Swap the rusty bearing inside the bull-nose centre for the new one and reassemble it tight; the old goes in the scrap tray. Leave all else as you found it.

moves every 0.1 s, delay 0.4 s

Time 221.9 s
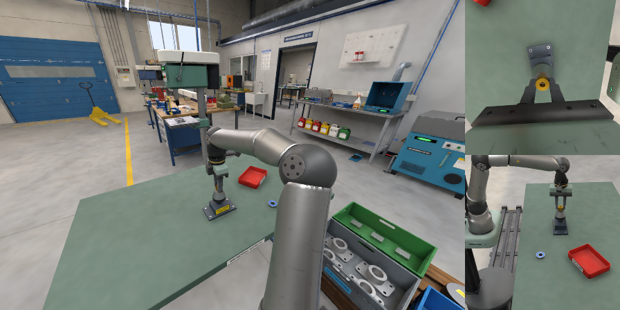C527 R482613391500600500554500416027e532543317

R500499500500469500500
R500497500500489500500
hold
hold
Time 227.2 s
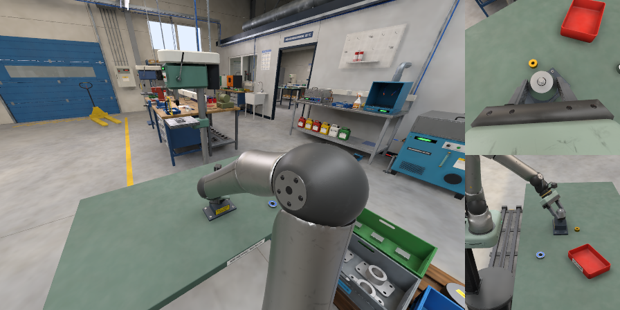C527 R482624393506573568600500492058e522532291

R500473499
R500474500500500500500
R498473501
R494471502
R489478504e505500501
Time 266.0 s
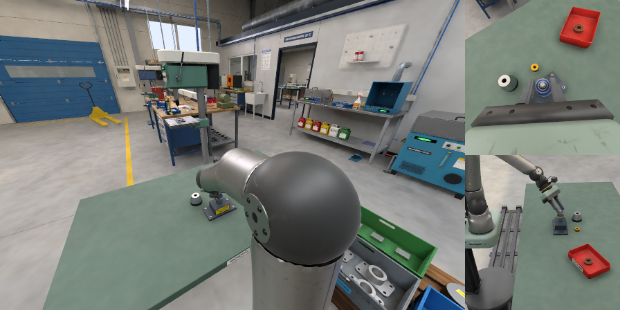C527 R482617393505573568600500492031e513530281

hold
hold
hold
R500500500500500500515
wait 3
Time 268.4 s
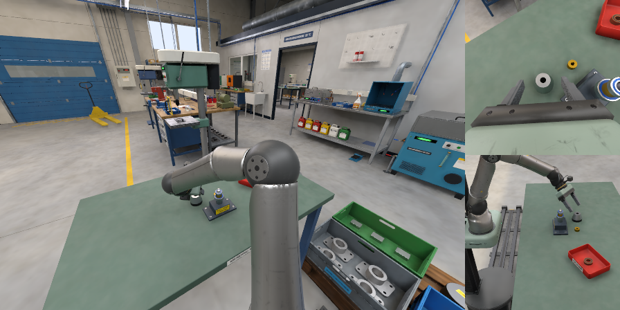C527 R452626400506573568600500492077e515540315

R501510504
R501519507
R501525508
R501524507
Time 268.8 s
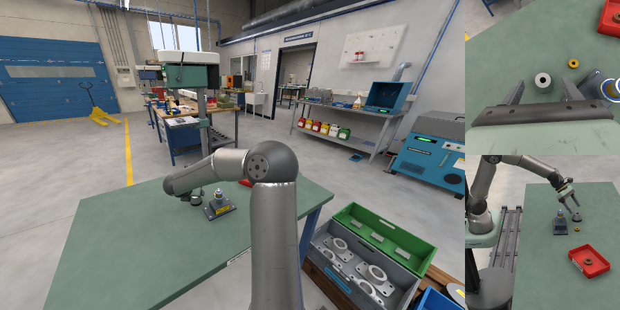C527 R452628401506573568600500492077e515541318

R500521507
R500515505
R500507502
R501502501
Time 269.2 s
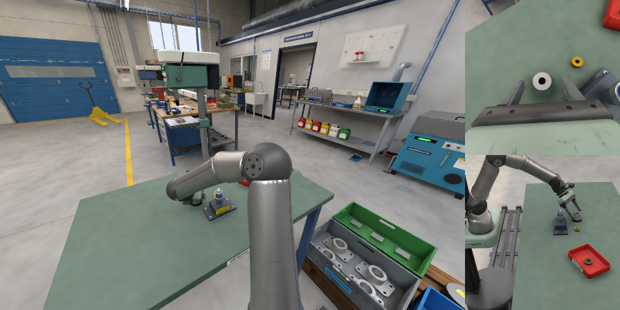C527 R452636404505573568600500492077e515544323

hold
R500500500500500500460
R500500500500500500460
R500500500500500500460
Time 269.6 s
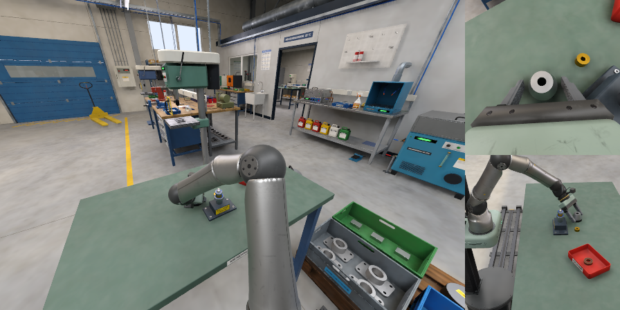C527 R453642405505573568600500492077e513548327

R500500500500500500490
R500498500500500500490
R501486500500500500490e505496494
R502470499
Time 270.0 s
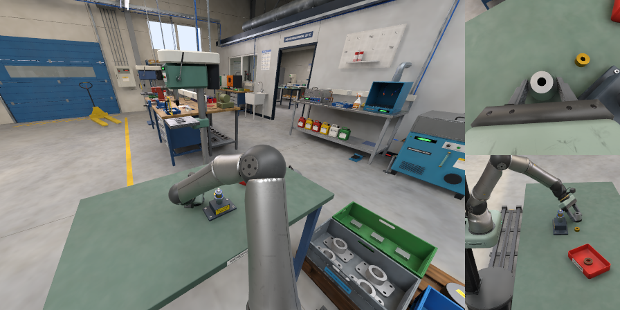C527 R453642405505573568600500492058e513548327

R508457497
R515451493
R524452489
R531457487e511478450
R537465485e505480444
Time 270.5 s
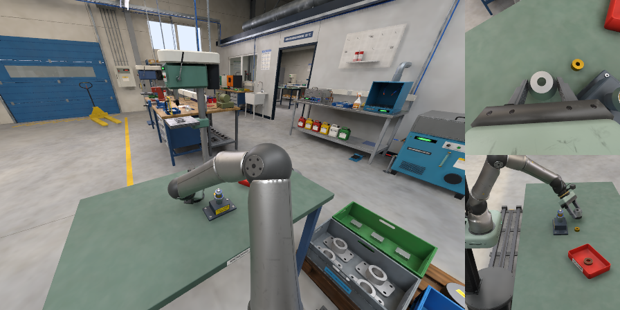C527 R454633405505574567600500492058e515545324

R540472483e491482437
R538482483e474487437
R534491486e462494445
R523500491e471499468
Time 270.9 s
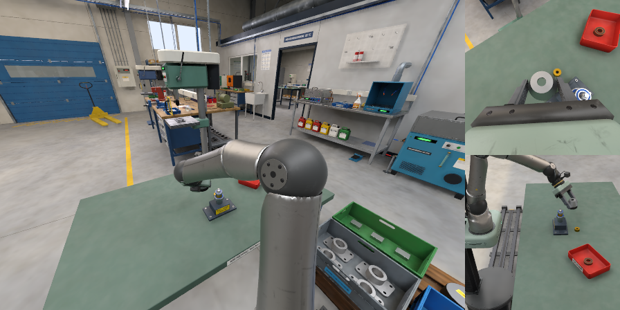C527 R465614400505574568600500492058e520535304

R511504495e489500489
R505505499e498500499
Re499500501
hold
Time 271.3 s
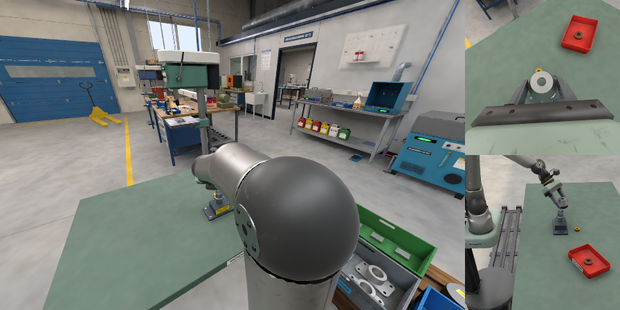C527 R481607394505573568600500492058e510530278

hold
R500506500
R501513500
R501516500
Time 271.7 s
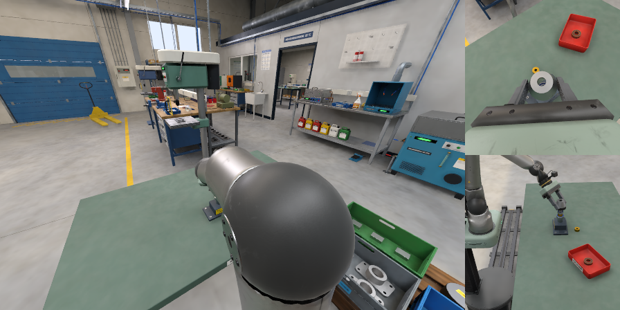C527 R482609393506574568600500492058e507530276

R500515500
R499515500
R499515500
R500515499
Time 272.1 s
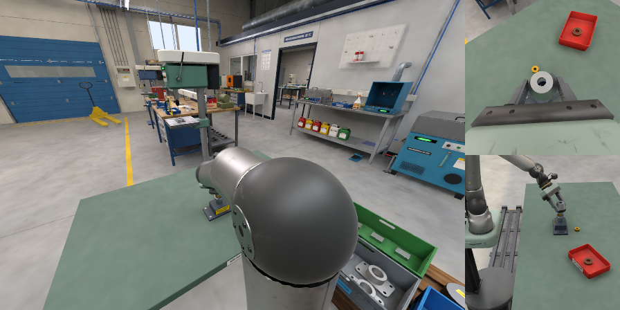C527 R483613393506573568600500492058e510530278

R500514499
R500510500
R500506500
R500503500
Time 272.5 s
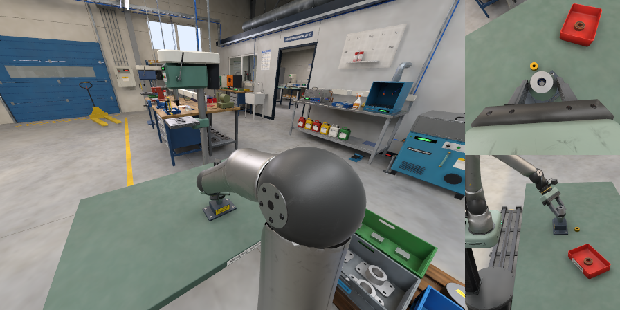C527 R482620393505574568600500492058e517530285

hold
hold
R500499500
hold
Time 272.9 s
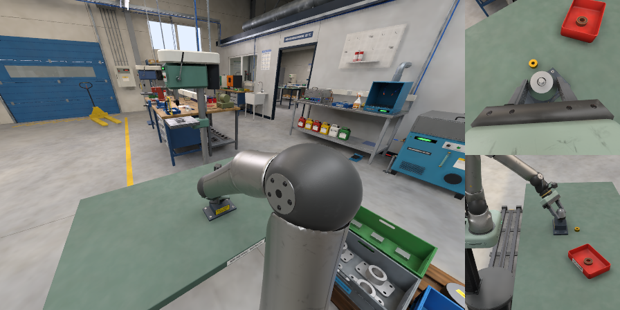C527 R482624393505573568600500492058e519531290

hold
hold
R500500500500500500515
hold
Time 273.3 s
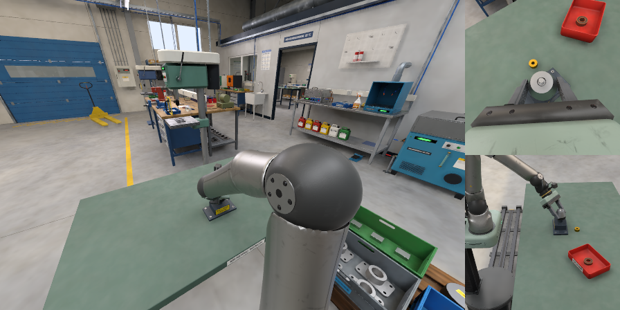C527 R482624393505574568600500492058e520531290

hold
R500491496
R500479492499500500500
R499473493496500500500
R498473498492500500500
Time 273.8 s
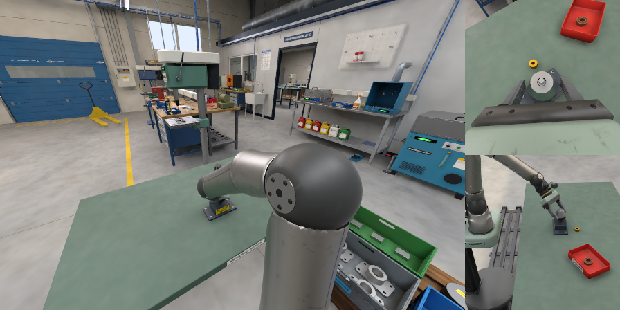C527 R482624393505574568600500492073e520531290

R497475501489499500500
R494484511487498501500e526503530
R493496523485498501473e544510560
R495509530483498500500e541520574
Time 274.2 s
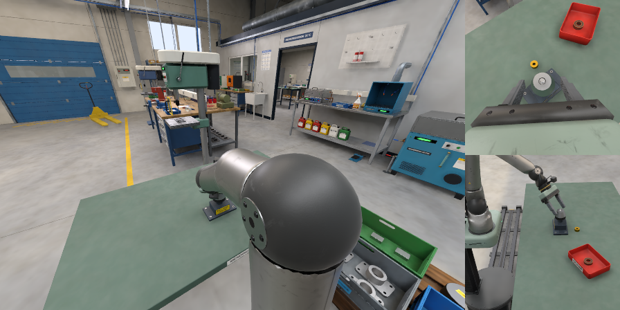C527 R482615391506576565600499492073e512530280

R495516529483499500500
R495522527482499501500
R496526525482498501500
R496529523483498501500
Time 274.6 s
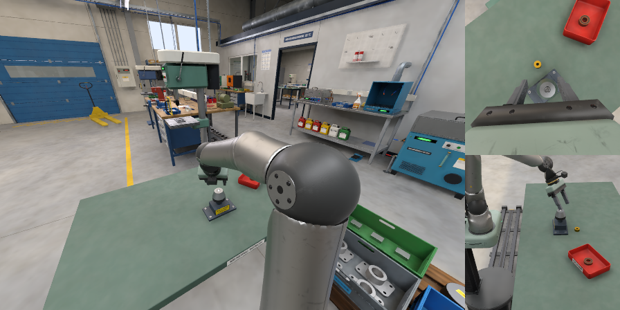C527 R480610398504588547600499495048e520532291

R496532520484498501500
R497533514485498501500
R499531508488498501500
R499523504493499501500
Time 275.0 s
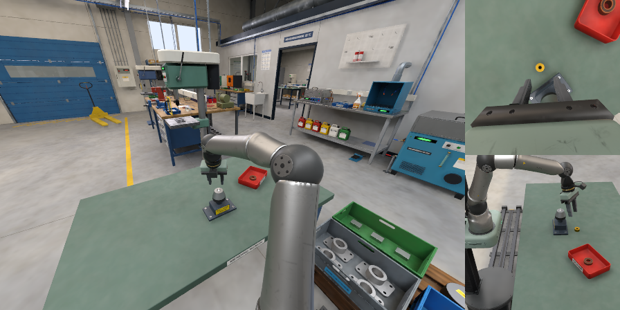C527 R478620409502598522600499498046e529545322

R500514501497500500500
R500506500
hold
R500500500
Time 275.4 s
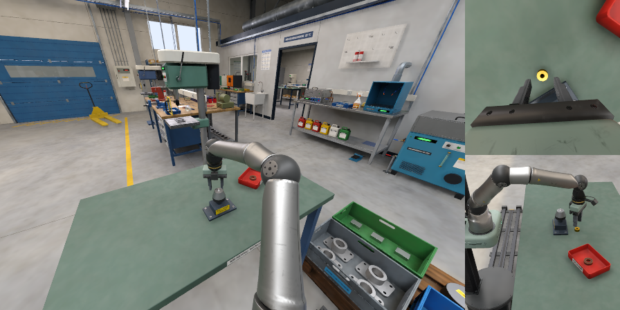C527 R477634415500600501600500501046e528560340

hold
R500501500
R500508500
R500516501
R500517501
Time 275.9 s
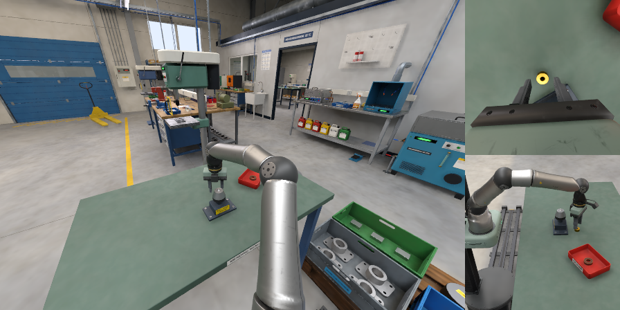C527 R477637415500600500600500500046e528562342

R500513501
R500506500
hold
hold
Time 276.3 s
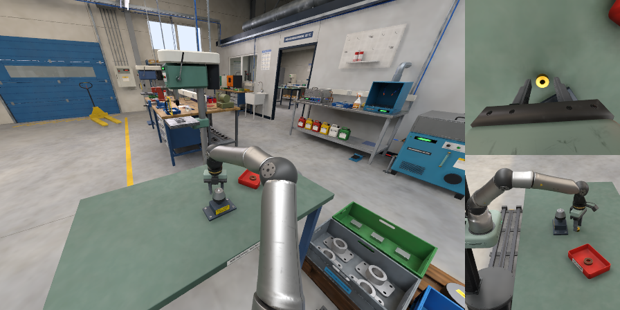C527 R477641415500600500600500500046e528563343

R500500500500500500460
R500500500500500500460
R500500500500500500469
hold
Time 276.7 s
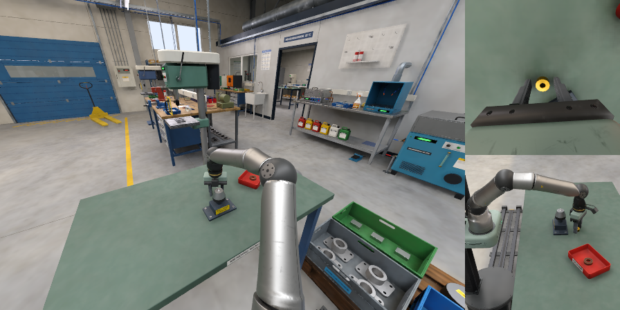C527 R477643415500600500600500500046e528564344

R500498500
R500487500
R500474499
R501462494
R503455489e503483484
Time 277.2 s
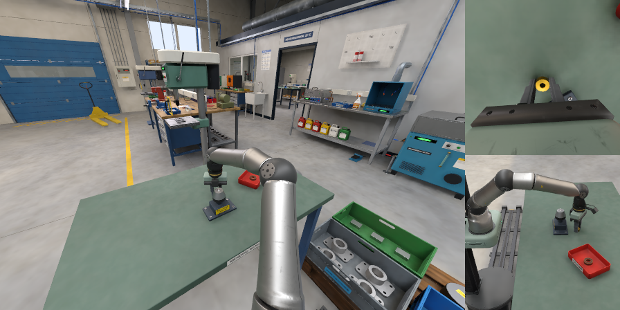C527 R477643415500600500600500500027e528564344

R505453482e506479479
R506457475e506476473
R507462468
R508469465
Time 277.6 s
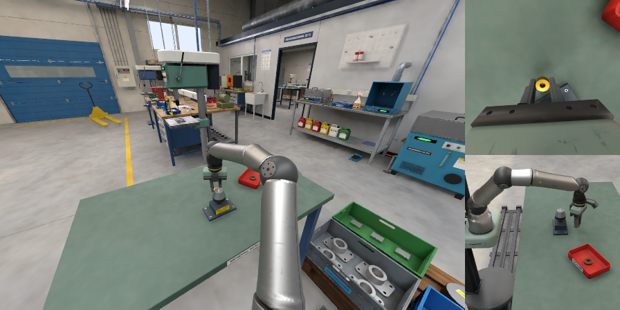C527 R477633414500600500600500500027e528561341

R508481467
R507493472
R504503483
R502507493
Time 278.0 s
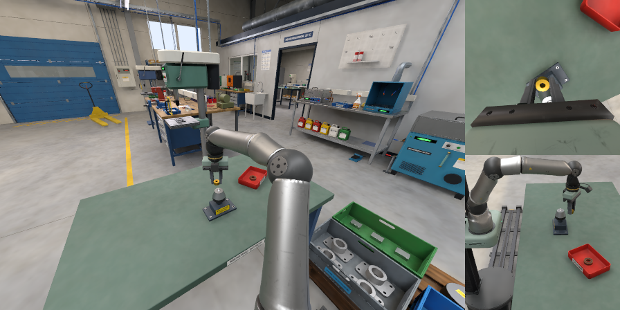C527 R479615403500600500600500500027e531550329

R500506498
hold
R500500500
hold
